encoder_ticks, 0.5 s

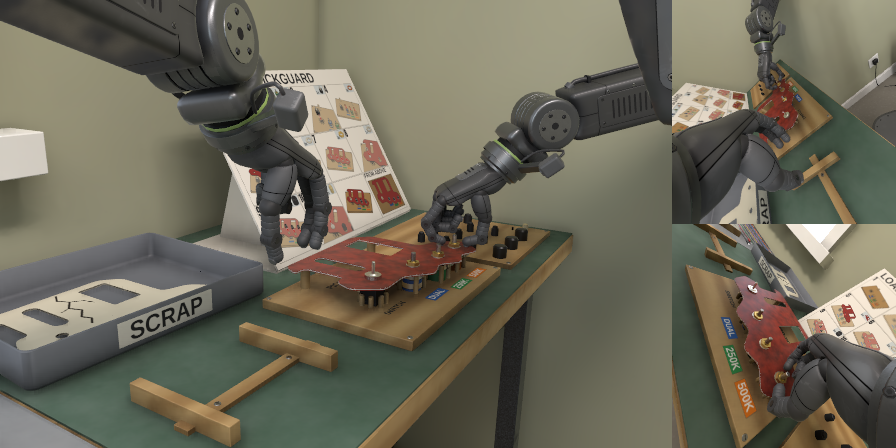R joints 55 55 -85 110 58 -35 7, 465 -127 29, 5 6 -100, 59 80 7, 12, tips 14 22 90, 14 57 92, 6 37 62, -8 33 55, -18 33 50. L joints 82 72 -104 128 83 -38 -14, 383 178 108, 0 0 -100, -38 92 0, 40, tips 13 -13 104, 20 -66 105, 6 -65 105, -8 -34 56, -18 -33 50. Torso joints 798. Base. Camera -68 461 273, 78 -57 -26, -59 -81 1
2677,2672,1086,3301,2703,1655,2132,12,14,22,90,14,57,92,6,37,62,-8,33,55,-18,33,50,2978,2873,860,3509,2989,1614,1886,40,13,-13,104,20,-66,105,6,-65,105,-8,-34,56,-18,-33,50,798,0,0,2048

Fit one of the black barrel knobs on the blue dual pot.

2694,2687,1102,3336,2705,1623,2160,15,14,19,90,14,60,92,6,37,62,-8,33,55,-18,33,50,2978,2873,860,3509,2989,1614,1886,39,13,-13,104,20,-65,105,5,-66,105,-9,-34,56,-17,-33,50,798,0,0,2048
